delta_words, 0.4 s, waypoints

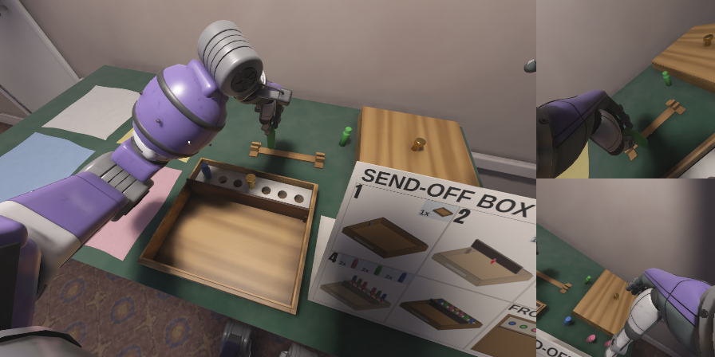R 306 121 195, 0 100 0, 31 0 95, 96, tips 15 -12 123, 21 106 124, 4 106 125, -13 107 122. L 5 333 384, 0 100 1, -39 1 -92, 10, tips 15 -33 124, 23 -59 125, 6 -55 125, -11 -43 56. Base. Head 18 55. Camera 1264, 0 82 57, 100 0 0

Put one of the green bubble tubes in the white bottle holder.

R right 0 tipaway 0 L left 123 down 4 near 67 ccw 5 tipleft 1 close 10t499492498i499505498m500506497r500500500 B500500500
